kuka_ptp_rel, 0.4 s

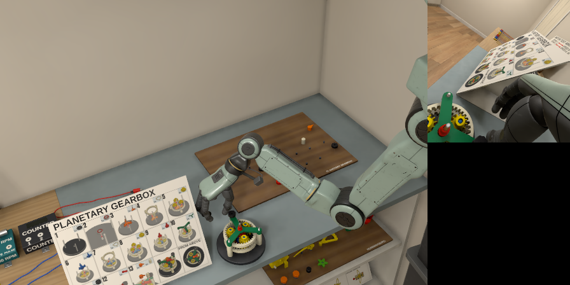R joints -43 17 100 28 -89 -41, 411 456 103, -1 4 -100, 0 100 4, 33, tips 19 29 149, 31 81 150, 8 81 150, -13 49 80. Torso joints 668. Base. Camera -620 694 1271, 75 -18 -64, -30 -95 -8

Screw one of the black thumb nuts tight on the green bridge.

PTP_REL {A1 2.97, A2 -1.40, A3 2.04, A4 1.36, A5 -1.86, A6 -2.00}
GRIP(30.0)
SET_thumb({thumb_x 0.2, thumb_y 3.5, thumb_z -1.0})
